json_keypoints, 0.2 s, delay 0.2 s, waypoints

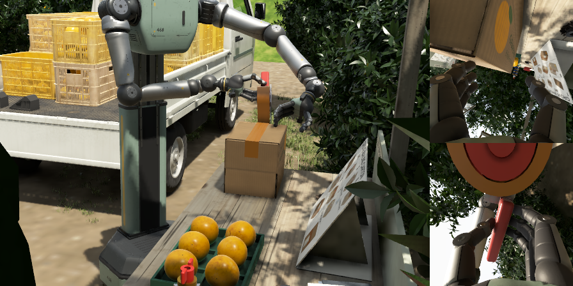R 470 242 320, 77 64 -1, -17 19 -97, 18, tips 0 -18 145, 23 25 147, 0 17 147, -23 12 146. L 725 146 227, 25 -85 -46, 91 37 -19, 90, tips 0 54 145, 23 -53 146, 0 -53 147, -23 -52 146. Base. Camera 1995 -1219 683, -75 60 -28, 62 79 3
{"right": {"points": [377.8, 165.2, 321.3, 473.2, 238.5, 338.3, 466.6, 245.8, 301.7], "thumb": [0.0, -18.2, 144.6], "index": [23.0, 24.6, 146.9], "middle": [0.0, 17.4, 147.0], "ring": [-23.0, 11.6, 146.2]}, "left": {"points": [695.7, 248.2, 282.9, 775.3, 166.1, 217.1, 675.2, 126.0, 237.7], "thumb": [0.0, 54.3, 145.0], "index": [23.0, -53.0, 146.2], "middle": [0.0, -53.2, 146.8], "ring": [-23.0, -52.5, 146.3]}, "base": [0.0, 0.0, 0.000]}

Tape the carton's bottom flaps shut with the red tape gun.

{"right": {"points": [381.4, 163.1, 304.8, 476.1, 237.0, 315.1, 472.8, 240.9, 292.9], "thumb": [0.0, 2.8, 135.5], "index": [23.0, -3.4, 135.9], "middle": [0.0, 6.6, 143.3], "ring": [-23.0, 12.5, 146.1]}, "left": {"points": [693.9, 247.8, 276.6, 774.5, 167.1, 210.2, 674.4, 126.5, 228.4], "thumb": [0.0, 53.7, 145.3], "index": [23.0, -45.3, 147.5], "middle": [0.0, -53.1, 146.9], "ring": [-23.0, -52.0, 147.0]}, "base": [0.0, 0.2, 0.000]}
